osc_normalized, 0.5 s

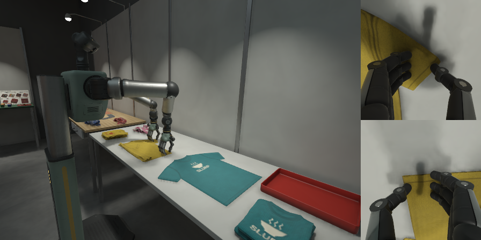R 519 -186 21, -1 0 -100, -100 1 1, 35, tips 0 -27 145, 23 26 147, 0 25 146, -23 26 146. L 609 115 19, 0 -1 -100, 100 -1 0, 36, tips 0 28 145, 23 -25 146, 0 -26 147, -23 -26 146. Base. Camera -231 -1149 533, 66 72 -22, 74 -67 1

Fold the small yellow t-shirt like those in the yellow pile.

[0.002, -0.001, -0.023, 0.000, 0.000, 0.000, 0.43, 0.000, 0.000, 0.000, 0.000, 0.000, 0.000, 0.000, 0.000, 0.000, 0.000, 0.000, 0.000, -0.005, 0.000, -0.006, 0.000, 0.000, 0.000, 0.42, 0.000, 0.000, 0.000, 0.000, -0.007, 0.000, 0.000, 0.000, 0.000, 0.000, -0.007, 0.006, 0.000, 0.000, 0.000]
